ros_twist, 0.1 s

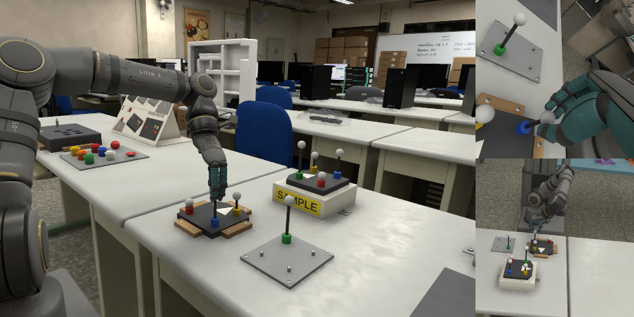R 416 22 85, 0 0 -100, -44 -90 0, 17, tips 11 24 104, 18 54 105, 3 52 105. Base. Camera 34 -434 326, 67 69 -28, 72 -69 2

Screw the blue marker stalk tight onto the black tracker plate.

twist: {linear: {x: 0.000, y: 0.000, z: 0.000}, angular: {x: 0.00, y: 0.00, z: 0.00}}
gripper: {position: 0.027}
thumb: {thumb_x: 0.002, thumb_y: -0.010, thumb_z: 0.000}
index: {index_x: 0.000, index_y: 0.000, index_z: 0.000}
middle: {middle_x: 0.000, middle_y: 0.019, middle_z: 0.000}
cmd_vel: {linear: {x: 0.000, y: 0.000}, angular: {z: 0.00}}
